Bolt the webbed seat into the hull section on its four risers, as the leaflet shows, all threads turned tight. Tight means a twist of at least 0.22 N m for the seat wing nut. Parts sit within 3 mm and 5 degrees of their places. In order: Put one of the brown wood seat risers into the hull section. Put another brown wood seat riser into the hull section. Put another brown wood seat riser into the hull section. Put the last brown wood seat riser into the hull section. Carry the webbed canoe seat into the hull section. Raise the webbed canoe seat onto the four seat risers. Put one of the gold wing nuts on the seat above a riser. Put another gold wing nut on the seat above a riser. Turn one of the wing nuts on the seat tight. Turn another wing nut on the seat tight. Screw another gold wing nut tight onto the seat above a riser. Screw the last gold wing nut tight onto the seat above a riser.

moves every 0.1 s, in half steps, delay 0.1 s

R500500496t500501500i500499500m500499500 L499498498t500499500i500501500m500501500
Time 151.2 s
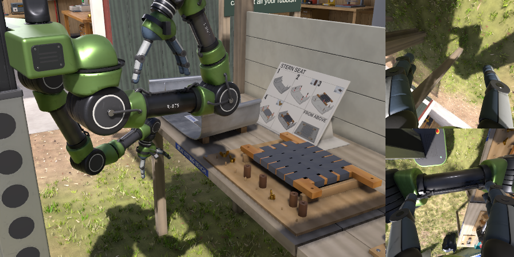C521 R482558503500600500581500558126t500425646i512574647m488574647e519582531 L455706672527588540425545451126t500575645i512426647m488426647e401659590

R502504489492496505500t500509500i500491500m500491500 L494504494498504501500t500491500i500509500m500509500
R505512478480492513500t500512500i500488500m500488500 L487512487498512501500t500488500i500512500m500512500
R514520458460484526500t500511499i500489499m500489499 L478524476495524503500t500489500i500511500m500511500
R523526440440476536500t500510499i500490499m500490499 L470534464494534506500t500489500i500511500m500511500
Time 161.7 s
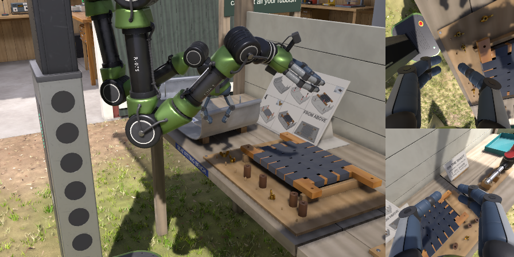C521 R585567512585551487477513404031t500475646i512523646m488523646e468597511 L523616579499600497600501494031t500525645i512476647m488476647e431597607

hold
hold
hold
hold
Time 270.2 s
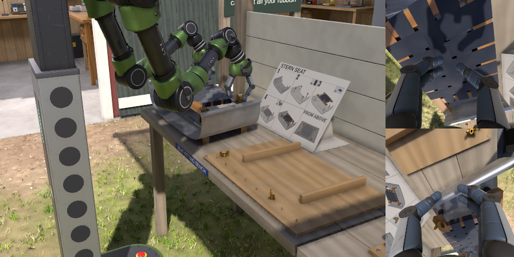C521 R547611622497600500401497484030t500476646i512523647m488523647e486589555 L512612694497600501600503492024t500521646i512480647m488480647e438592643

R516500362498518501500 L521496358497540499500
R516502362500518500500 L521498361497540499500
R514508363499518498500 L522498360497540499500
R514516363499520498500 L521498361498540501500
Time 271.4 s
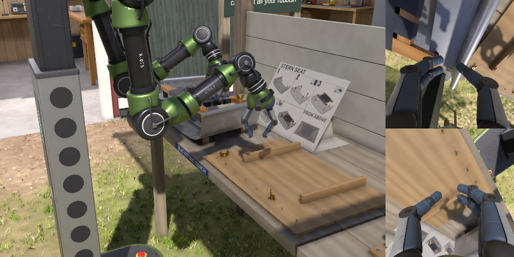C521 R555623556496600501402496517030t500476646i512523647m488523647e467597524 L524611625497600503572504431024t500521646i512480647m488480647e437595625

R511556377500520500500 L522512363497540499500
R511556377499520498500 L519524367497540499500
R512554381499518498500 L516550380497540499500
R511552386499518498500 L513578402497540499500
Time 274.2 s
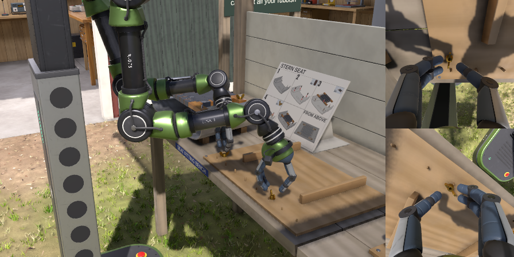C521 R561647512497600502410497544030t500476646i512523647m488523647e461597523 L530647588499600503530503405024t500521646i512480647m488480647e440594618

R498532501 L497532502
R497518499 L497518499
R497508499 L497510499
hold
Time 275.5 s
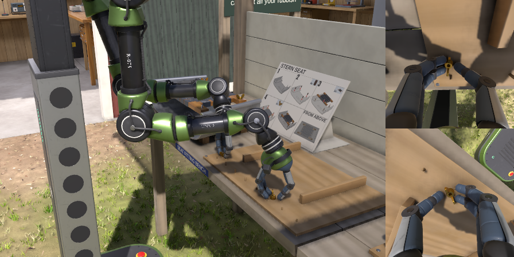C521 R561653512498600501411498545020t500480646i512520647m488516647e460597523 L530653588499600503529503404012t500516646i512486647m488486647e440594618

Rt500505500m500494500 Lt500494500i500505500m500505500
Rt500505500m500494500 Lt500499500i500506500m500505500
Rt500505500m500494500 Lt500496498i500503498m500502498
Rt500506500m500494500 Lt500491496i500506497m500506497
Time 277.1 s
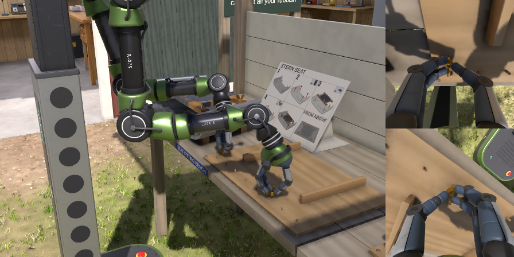C521 R561649513497600501411497545004t500490644i512515645m488507646e460597523 L530648589499600503529503404004t500511645i512490647m488490646e440594618

R469418574500484500500t500505498 L495386508500496500500
R461416591500480500500t500507498i500497499m500493497 L490374521500484500500
R457416601500480500500t500508497i500496499m500492497 L484370534500474500500
R455414605501478502500t500509496i500495498m500491496 L474372552500466500500
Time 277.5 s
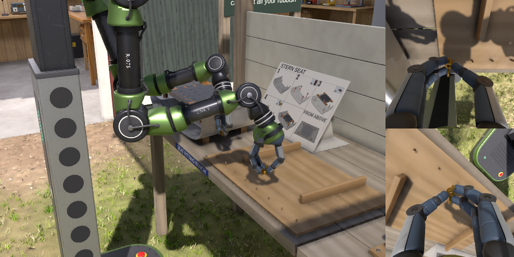C521 R556636525498600501407498537004t500489644i512515646m488507646e457597522 L529630590499600503534503406004t500511645i512490647m488490646e441594618

R455414607501478502500t500509496i500494498 L466380566501462502500
R455414607501478502500t500510496i500493498m500490496 L458396583501460502500
R453414608501478502500 L454414598501460502500
R454414610501478502500 L446436613500460500500
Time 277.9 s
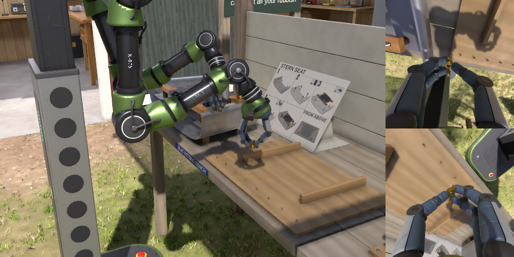C521 R548622543497600500403497525004t500490644i512515646m488507646e456597520 L524610602498600503553503415004t500511645i512490647m488490646e440594620

R452418611500478500500 L443456622500462500500t500489495i500511495
R453426616500478500500 L441476628501462502500
R450436619503478501500 L440490629501462502500
R449452625501478502500 L438496630501460502500
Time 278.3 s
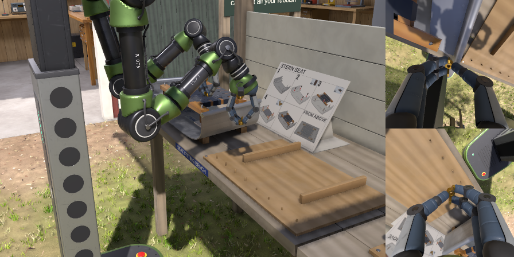C521 R541609561498600499401498512004t500490644i512515646m488507646e462597522 L515603622498600502571503429004t500511645i512490646m488490646e434595624

R447466629501478502500 L438498630501460502500
R445478630501478502500 L439500631503462501500
R444488631501478502500 L441500630503462501500
R444496631501478502500 L439500631503462501500
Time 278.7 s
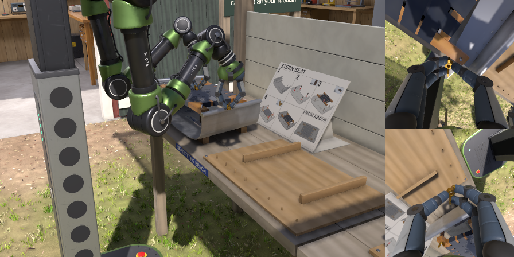C521 R532603583497600499400497500004t500490644i512515646m488507646e469597529 L505603643497600501585503447004t500511645i512490646m488490646e427596626

R445498633503478501500 L439500631501462502500
R444498631503478501500 L439502631501460502500
R444498631503478501500 L441502630502460499500
R446500627500478500500 L441500630502462499500
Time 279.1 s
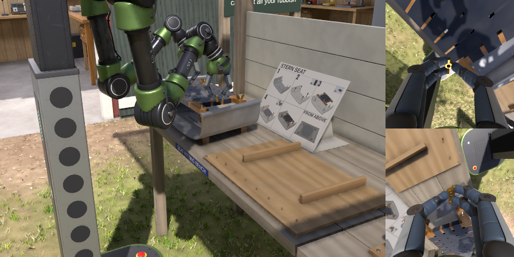C521 R523603605497600499401497487004t500490644i512515646m488507646e472595539 L495603665496600500595503468004t500511645i512490646m488490646e424597628

R449500620500480500500 L441500630503462501500
R454498606502482499500 L441500630503462501500
R460498590503484501500 L440500629503460501500
R469498570503488501500 L440498629501460502500
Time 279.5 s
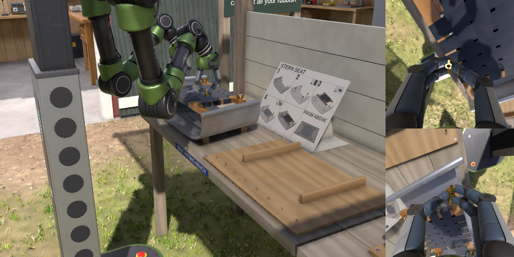C521 R515603625498600498403497476004t500490644i512515646m488507646e474592551 L485603687497600499599503489004t500511645i512490646m488490646e424596633

R477498550501490502500t500507498i500495498m500491496 L440498629501462502500
R485498529t500505498i500496498m500492496 L442498625501462502500
L445498618503464501500
Ri500496499m500493497 L451498605503468501500
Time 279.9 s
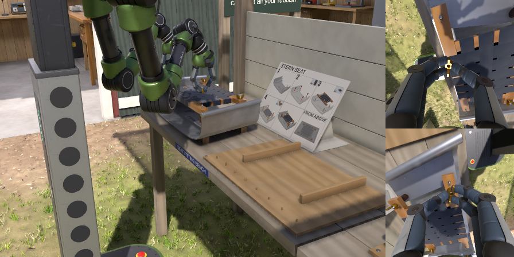C521 R511603633497600498405496470004t500489645i512514646m488507646e474590557 L475603708497600498599504512004t500511645i512490646m488490646e426595642

L457498589503474501500
R501498497502500499500 L468498568503480501500
L475496549503484501500
L485498529
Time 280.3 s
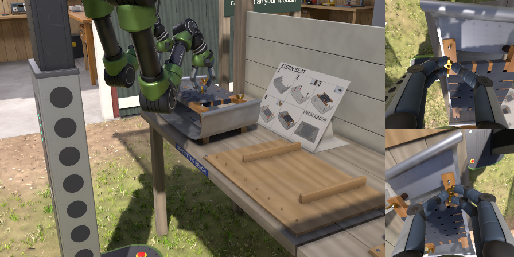C521 R511603634497600499405497470004t500489645i512514646m488507646e474590557 L468603723497600498596504526004t500511645i512490646m488490646e426592650

hold
hold
L499496498
hold
hold
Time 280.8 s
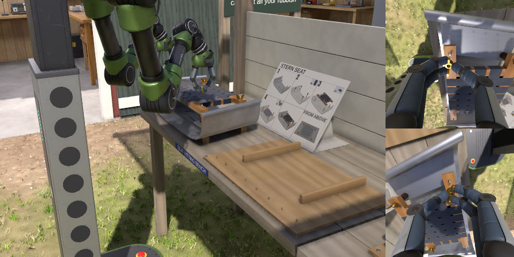C521 R511603634497600499405497470004t500489645i512514646m488507646e474590557 L467603726497600499596504529004t500511645i512490646m488490646e426592652

hold
hold
R501500494 L501498494
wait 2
L500498496t500489496i500511495m500509496
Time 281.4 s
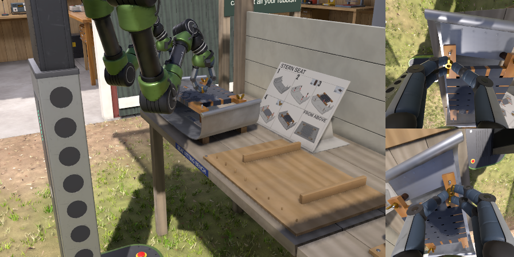C521 R511603633497600499405497470004t500489645i512514646m488507646e474590557 L467603726496600499596504529004t500511645i512490646m488490646e426592652

R498498497
hold
hold
R499508498 L499508498
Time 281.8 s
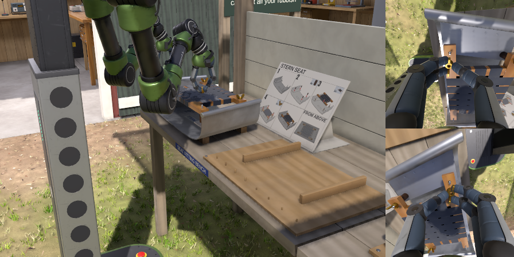C521 R511603633497600499405497470004t500489645i512514646m488507646e474590557 L467603726496600499596504529004t500512645i512490646m488491646e426592652

R499520498 L499520498
R498536501 L499534498
R498546501 L499542498
R498546501 L498544497
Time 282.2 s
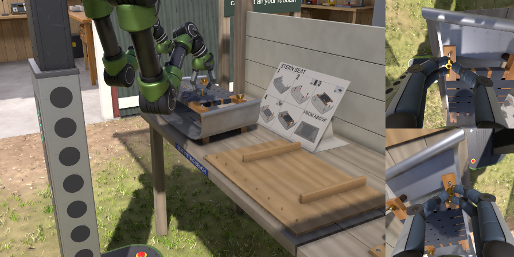C521 R511607634497600499405497470004t500489645i512514646m488507646e473591556 L467607726496600499596504529004t500512645i512490646m488491646e426592651

R499540498 L498542497
R499532498 L498532497
R500524496 L499524498
R499514498
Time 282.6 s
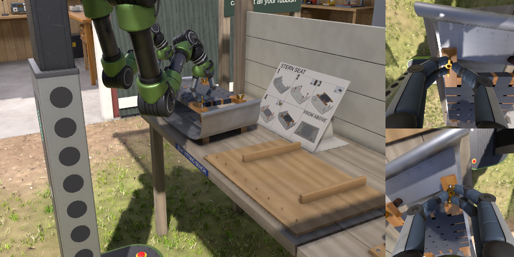C521 R511614634497600499405497470004t500489645i512514646m488507646e472592553 L467614726496600499596504529004t500512645i512490646m488491646e425593648

hold
R499502498
hold
L500498496
hold
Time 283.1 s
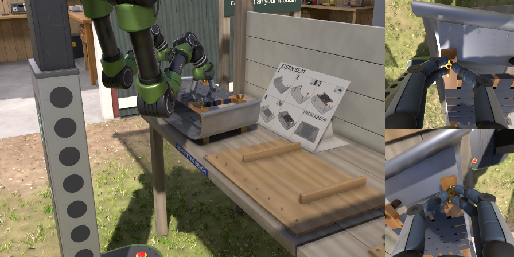C521 R511615634497600499405497470004t500489645i512514646m488507646e472592553 L467615726496600499596504529004t500512645i512490646m488491646e425593647

hold
L499498498
R501502497 L499502498
R501506497 L499508498
R500512496 L498512497
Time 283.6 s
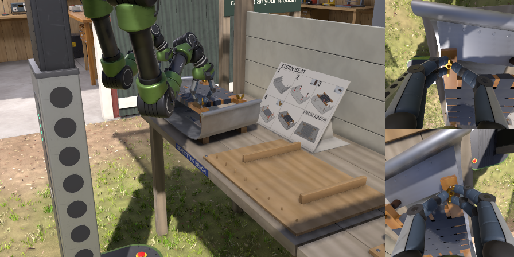C521 R511616634497600499405497470004t500489645i512514646m488507646e472592552 L467616726496600499596504529004t500512645i512490646m488491646e424593647

R498512497 L498512497
R498514497 L499512498
R499512498 L499510498
hold
